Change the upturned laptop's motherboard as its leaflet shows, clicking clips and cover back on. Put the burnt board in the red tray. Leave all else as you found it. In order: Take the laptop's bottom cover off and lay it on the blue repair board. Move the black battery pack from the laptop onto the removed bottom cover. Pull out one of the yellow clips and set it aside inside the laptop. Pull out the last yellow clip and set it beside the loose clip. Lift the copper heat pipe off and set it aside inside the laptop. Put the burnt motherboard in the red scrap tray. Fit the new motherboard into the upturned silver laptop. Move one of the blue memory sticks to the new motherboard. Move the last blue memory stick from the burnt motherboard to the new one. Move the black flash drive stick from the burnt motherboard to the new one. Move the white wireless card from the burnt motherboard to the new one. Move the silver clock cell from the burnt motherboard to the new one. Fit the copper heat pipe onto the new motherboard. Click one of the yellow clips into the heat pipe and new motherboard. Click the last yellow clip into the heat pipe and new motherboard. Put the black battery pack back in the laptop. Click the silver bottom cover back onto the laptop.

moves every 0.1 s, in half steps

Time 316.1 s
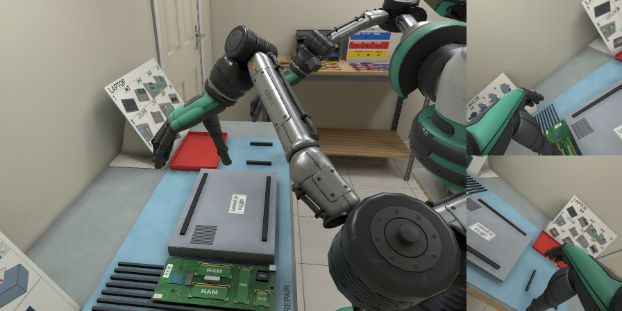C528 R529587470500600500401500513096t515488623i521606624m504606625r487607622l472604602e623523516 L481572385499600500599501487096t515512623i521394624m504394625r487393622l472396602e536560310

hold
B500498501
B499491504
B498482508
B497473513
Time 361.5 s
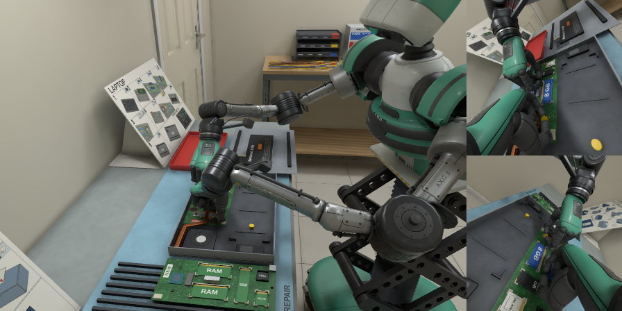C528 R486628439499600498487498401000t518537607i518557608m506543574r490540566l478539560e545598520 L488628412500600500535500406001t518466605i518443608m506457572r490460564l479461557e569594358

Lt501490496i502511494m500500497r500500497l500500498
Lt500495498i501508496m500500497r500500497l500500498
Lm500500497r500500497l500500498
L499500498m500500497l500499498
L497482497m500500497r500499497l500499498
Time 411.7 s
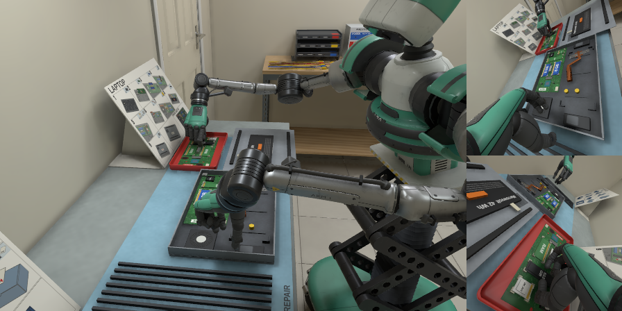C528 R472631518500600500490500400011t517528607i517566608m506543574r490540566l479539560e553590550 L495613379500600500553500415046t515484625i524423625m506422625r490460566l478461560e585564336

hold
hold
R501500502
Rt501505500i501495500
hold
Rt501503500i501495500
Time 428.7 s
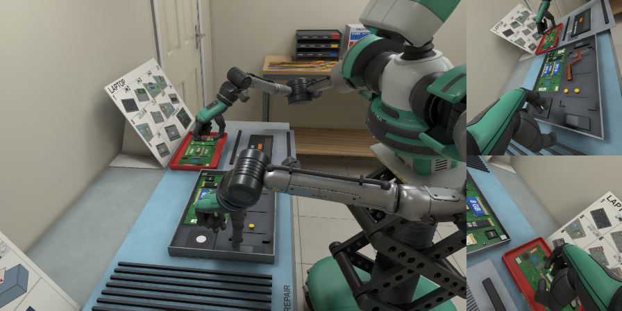C528 R479617497499600500405499469010t518529607i518565607m506543574r490540566l478540559e563595558 L495613379500600500553500415046t515484625i524423625m506422625r490460566l478461560e585564336

R460498607500474500500
R460500607501474502500
R462506603501472502500
R463518591503472500500
R469530576502474499500
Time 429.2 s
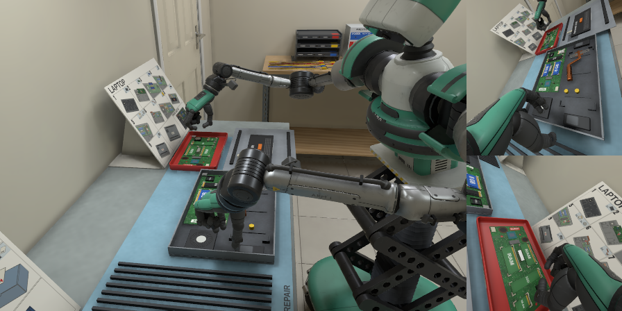C528 R470618520500600500414499449009t518529606i518565608m506543574r490540566l478540559e566590563 L495613379500600500553500415046t515484625i524423626m506422625r490460566l478461560e585564336

R481536546500480500500
R492532522501488502500
R499518506
hold
R502500499
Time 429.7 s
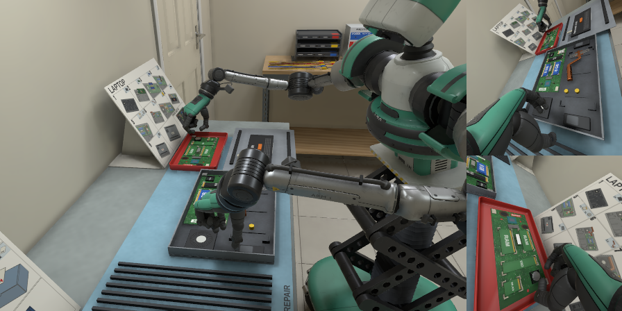C528 R467625529500600500421500438009t518529606i518565608m506543574r490540566l478540559e565591562 L495613379500600500553500415046t515484625i524423626m506422625r490460566l478461560e585564336

hold
R500504500
R500512497
R502520496500498500500
R502524496
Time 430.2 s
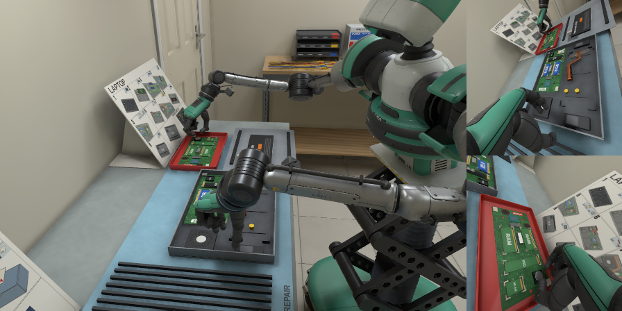C528 R467628528500600500422500438009t518529606i518565608m506543574r490540566l478540559e565592562 L495613379500600500553500415046t515484625i524423626m506422625r490460566l478461560e585564336

R502524499
R502520499
R502516499
Rt500500501
R501504502
Rt499503501i500497501
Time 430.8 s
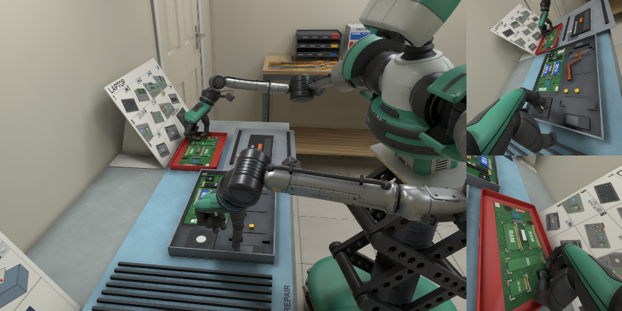C528 R467631528500600500422500438009t518530606i518564607m506543574r490540566l478540559e566594561 L495613379500600500553500415046t515484625i524423625m506422625r490460566l478461560e585564336

Rt500504501i501496501
Rt500504500i501495500
Rt500503500i500495500
Rt500500499i500499499
Rt500502498i500497498m500500498r500500499l501500499
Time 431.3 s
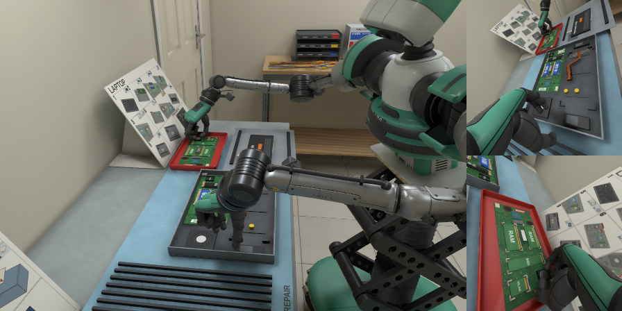C528 R467631528499600500422500438006t517532607i518562608m506543574r490540566l478540559e566594561 L495613379500600500553500415046t515484625i524423626m506422625r490460566l478461560e585564336

Rt501505497i501495497m500500497r500500497l501500497
Ri501494498m500500497
Rm500500497r500500497
Rt500504499i500497500m500500497r500500497l500500498
Rt500505499m500500497l500500498
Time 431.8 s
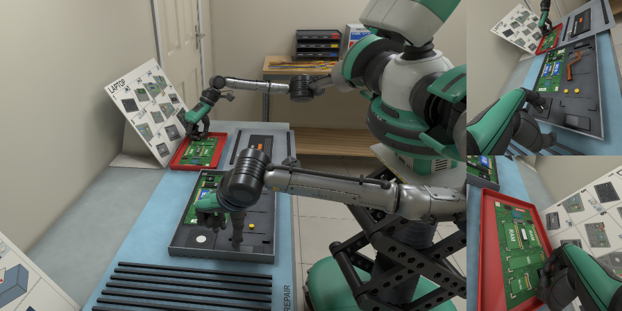C528 R467632528500600500422500438000t518535605i519556605m507543570r490540562l479540556e566594561 L495613379500600500553500415046t515484625i524423625m506422625r490460566l478461560e585564336

Ri500497500m500500497r500500497l500501498
Rt500505498m500500497r500500497l500501498
Ri500497500m500500497l500501498
Rt500504499m500500497r499501498l500501498
Rt501504499i500498501m500501498r499501498l500501498
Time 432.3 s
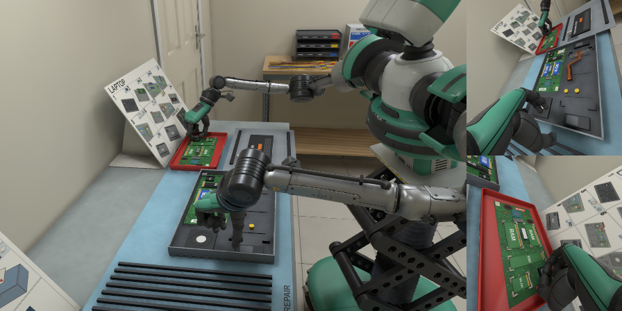C528 R467632528500600500422500438000t518538604i519553604m507543565r491540558l479541553e566594561 L495613379500600500553500415046t515484625i524423626m506422625r490460566l478461560e585564336

Rt501504499m500501498
R500500500t501505499i500498501r500501499
R500498500m500501499
R500496500t500500499i499503501m500500502r500500502l500500501
R500490500t500494501i499509502m500499505r500499504l501498506
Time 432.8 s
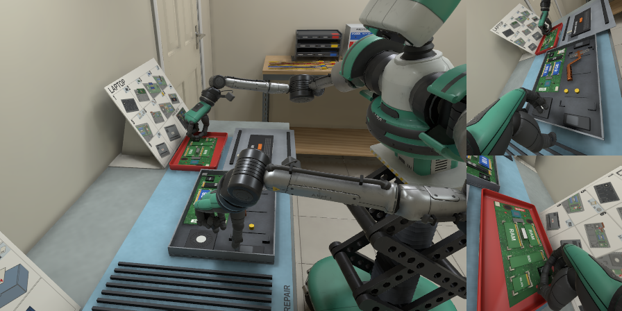C528 R467631528500600500422500438000t518540605i519552606m507545563r490542557l478542551e566594561 L495613379500600500553500415046t515484625i524423625m506422625r490460566l478461560e585564336

R500482500t500490503i498512502m500499510r500499508l501498507
R500474500t500491503r500499507
R500470500t500495500m499500506l500499504
R501474502r500500502l500500502
R501484502r500500501l500500501
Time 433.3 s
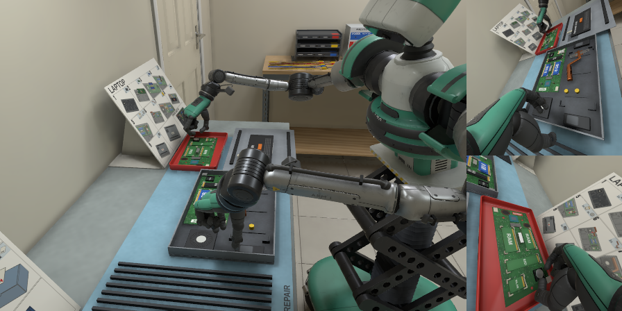C528 R467626528500600500422500438008t518530606i518564608m506543574r490540565l479539559e565592562 L495613379500600500553500415046t515484625i524423625m506422625r490460566l478461560e585564336

Rm500500501
hold
hold
R496510495500498500500
R492520493500496500500
R492528493500496500500
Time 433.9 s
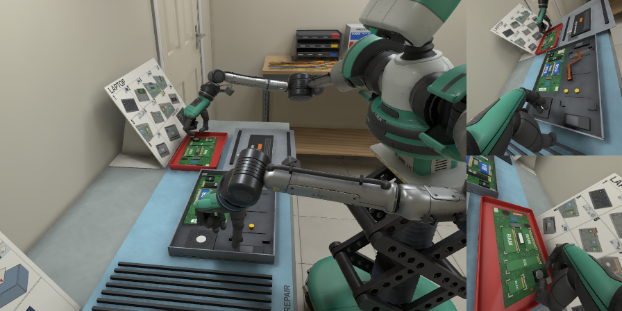C528 R467627527500600500423500437008t518530606i518564608m506543574r490540566l479539560e564592561 L495613379500600500553500415046t515484625i524423626m506422625r490460566l478461560e585564336

R495526497500498500500
R497524497500498500500
R499516498
R500510500
hold
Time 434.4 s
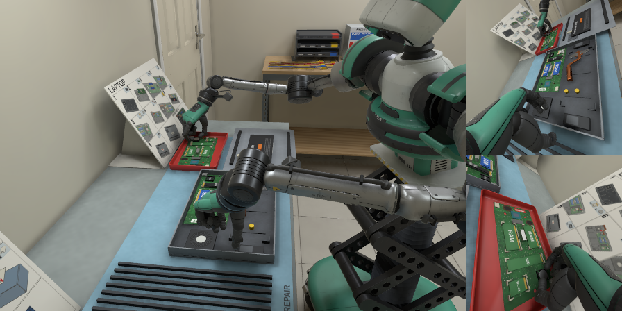C528 R466631527500600500423500436008t518530606i518564607m506543574r490540566l479539560e564594560 L495613379500600500553500415046t515484625i524423625m506422625r490460566l478461560e585564336

Ri500501501
Rt500502501i500498501
Rt500504501i501496501
Ri500496501
Rt500501500i500495500
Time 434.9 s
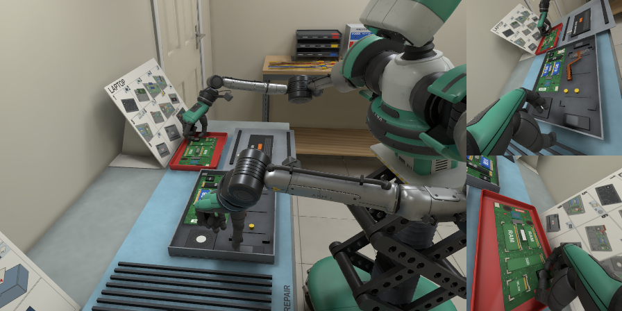C528 R466631527500600500423500436006t518532607i518562608m506543574r490540566l479539560e564594560 L495613379500600500553500415046t515484625i524423625m506422625r490460566l478461560e585564336

Ri500499500
Rt501502498i501497498m500500498r500500499l500500499
Rt501505498i501495498m500500497r500500497l500500497
Rt501506498i501494498m500500497l501500497
Rt500506498m500500497r500500497
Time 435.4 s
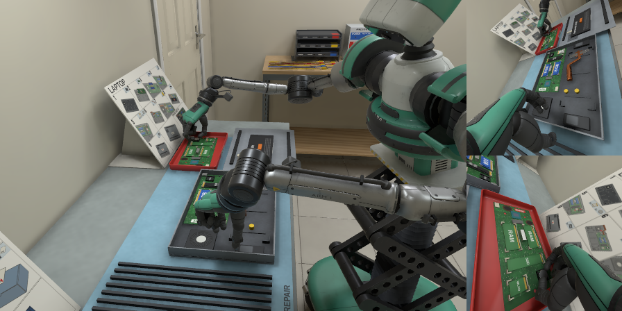C528 R466631527500600500423500436005t518532606i518562607m506543572r490540564l478539558e564594560 L495613379500600500553500415046t515484625i524423626m506422625r490460566l478461560e585564336

Rm500500497r500500497l501501498
Rm500500497l501500498
Rm500500497r500500497l500500498
Rm500500497r500500497l500500498
hold
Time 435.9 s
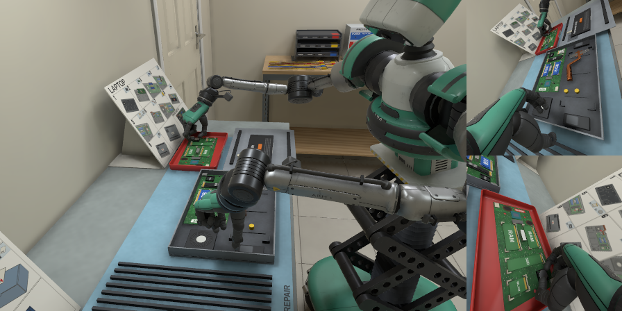C528 R466631527500600500423500436005t518532606i518561608m506543568r490540560l479540555e564594560 L495613379500600500553500415046t515484625i524423626m506422625r490460566l478461560e585564336

Rm500500497r500501497l500501498
hold
R501504502
R501492502m500501498r500501499l500501499
R502478499
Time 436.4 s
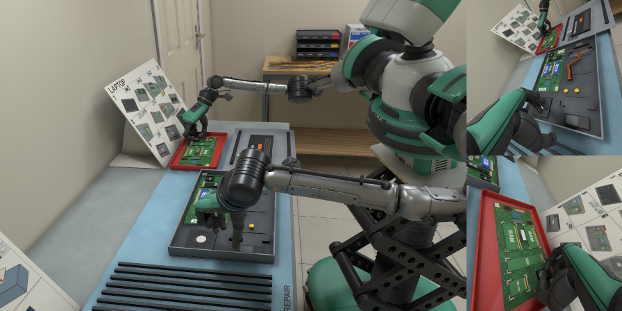C528 R466631527500600500423500436005t517532607i518561608m506544564r490541557l479541552e564594560 L495613379500600500553500415046t515484625i524423626m506422625r490460566l478461560e585564336

R502458493
R506446482500502500500i501494497m500501499r499501499
R512444454500504500500t501505498i501495498l500500499e494484505
R518452427500506500500t500502498i500497498m500500501r499501500
R521470406500506500500m500499502r500500501l501500501
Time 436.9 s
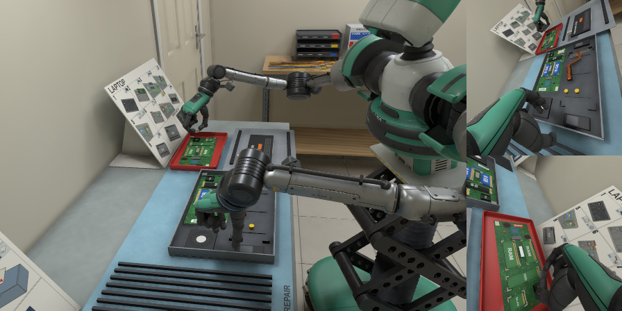C528 R468619519500600500422500438006t518532607i518561608m506545563r490542556l478542551e563591560 L495613379500600500553500415046t515484625i524423625m506422625r490460566l478461560e585564336

R522486397498504501500t500503498m500499503r500500502
R524496396498504501500t500504498i501495498m500500501r500500501
R524500396500504500500r500501500
R524500396500504500500i501494497m500501499r500501499l500500499
R524502393498504501500t501505498m500501498
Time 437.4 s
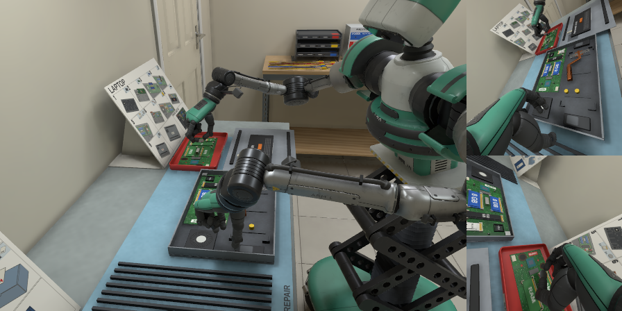C528 R474617492499600500419499441006t517532606i518561608m506545564r490543557l479542552e558594554 L495613379500600500553500415046t515484625i524423626m506422625r490460566l478461560e585564336

R524500396498504501500r500501499
R524500396498504501500
R522502397500504500500r500500499
R524510399500504500500
R520520410501506502500
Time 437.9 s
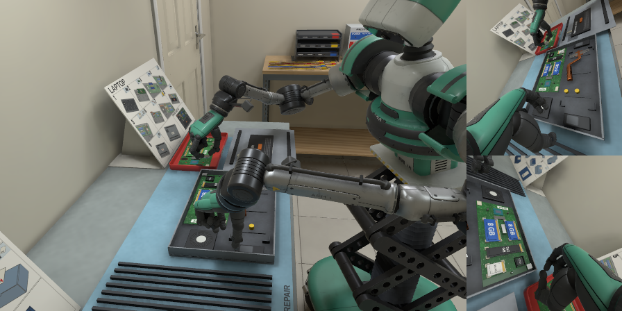C528 R479618469498600500417499444006t518532607i518561608m506545563r490543556l478542551e552598541 L495613379500600500553500415046t515484625i524423626m506422625r490460566l478461560e585564336

R516530428
R510534456500504500500
R505528481e503506495
R502516496
hold
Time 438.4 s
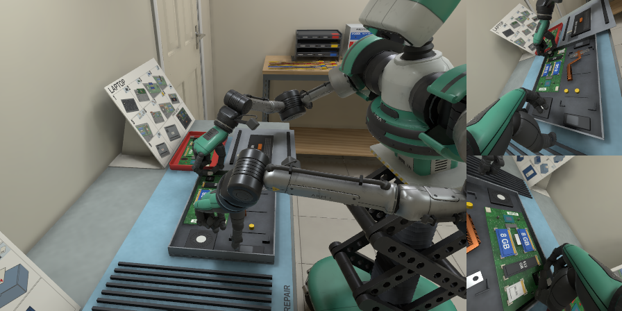C528 R482625455498600501415498447006t518532607i518561608m506545563r490543556l478542551e551601535 L495613379500600500553500415046t515484625i524423626m506422625r490460566l478461560e585564336

hold
hold
R500508500
R501514502
R501518502
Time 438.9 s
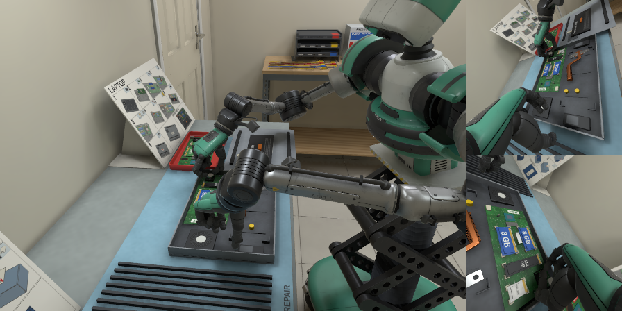C528 R482627456498600501415498447006t518532607i518561608m506545563r490543556l478542551e552601535 L495613379500600500553500415046t515484625i524423625m506422625r490460566l478461560e585564336

R501514502t500504498i501496498
R500508500t500501499i500499499
Rt500499500i500501500
Rt500498500
Rt500497500i500502500
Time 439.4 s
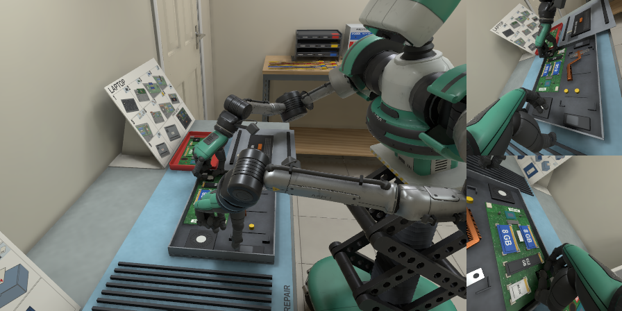C528 R482628456498600501415499447007t518531606i518562608m506545563r490543556l478542551e552602535 L495613379500600500553500415046t515484625i524423625m506422625r490460566l478461560e585564336

hold
hold
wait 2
Rt500498501
R501494502
R501482502
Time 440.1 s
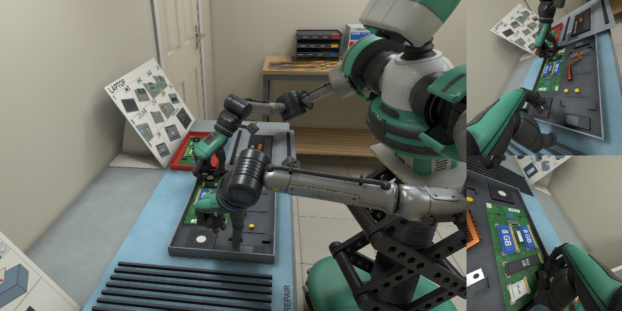C528 R482627456498600501415499447010t518529607i518563608m506545563r490543556l478542551e552602535 L495613379500600500553500415046t515484625i524423625m506422625r490460566l478461560e585564336

R503466503498498501500t499497501i500501500
R505454503498492501500t499500500m500499505r500498503l500499501
R517452515500484500500t499499499i499503500m500498507r500498506l501498505
R532456533500474500500m500498507r500500505l500499504
R547468555502466499500t499497500i499504500m500500506r500499503l500499503 L502500506i500501500m500501500
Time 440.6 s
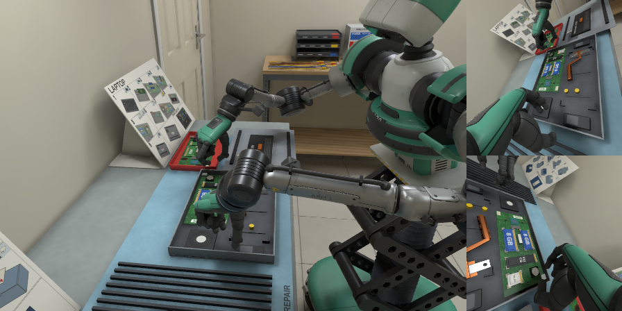C528 R486617460497600500423498436012t517527606i517566608m506543570r490542561l478540555e552599539 L495613379500600500553500415046t515484625i524423626m506422625r490460566l478461560e585564336

R560480568502462499500t500497500m500500505r500500502l500500502 L507500518500502500500
R569490576500462497500t500496500i500504500r500500502 L513500536t500497500
R574496582500462497500t500497500i500503500r500500502 L518500555498502501500t500492499i500503499m500502499r500500499l501500499
R576500585500462497500t499496500i499504500r500500502l500500502 L524502571498504501500t500495500i500504500m500505500r499500500l501500500e494492502
R576500585500462497500r500500502 L525502582498504501500i500503500m500502500r500500499
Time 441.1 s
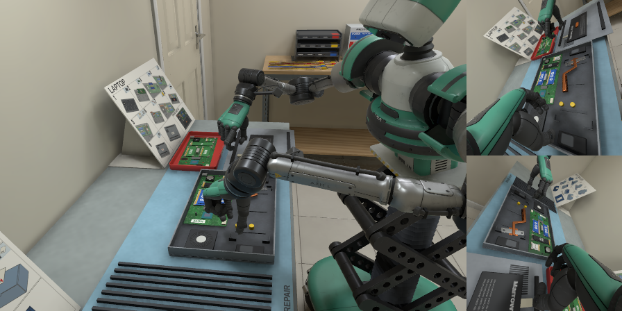C528 R502615478498600500445498416019t517523606i517571608m506543574r490541564l478540557e565595560 L498613389499600499551500414038t515478624i524426625m506425625r490460566l479461559e585564336

R575502583502462496500t499496500i499504500r500500502 L528502585497504500500i500501500r500500501
R571504579500460497500t500497500l501500501 L529502587497504500500t500501500i500501500m500501500
R565512571500462497500t500496501i500504500r500499501 L528504585498504501500t500496499i500502500m500502500r500500499l500500499
R555520561500466497500t500497500 L528504585498504501500t500498500r499500500l499500500
R541526544500472497500l500499501 L525504582498506501500t500496500i500505500m500504500r499500500l499500500e471494518
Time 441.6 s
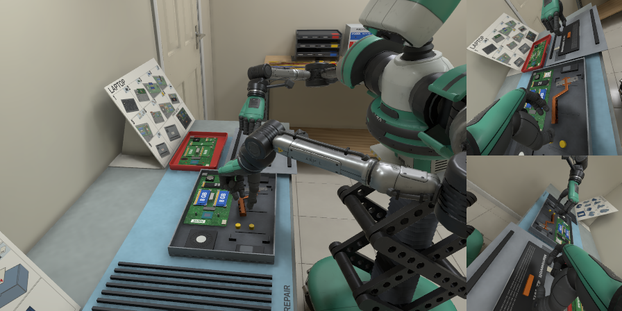C528 R520618498499600500478499403028t516517607i516577608m506543574r490540566l479540559e583584576 L505614414499600497548498412033t515476624i524429625m506428625r490460566l478461559e580564339

R524530527500478497500t500499500 L523504576498506501500t500497500m500504500r500500501l500500501e471492521
R510526512502488499500 L520508566t500496500i500505500m500504500l501500500e474494519
L518510557498502501500t499496500i500505500m500504500
L516516546i500505500m500504500
L511514532498502501500t500496500i500504500m500504500
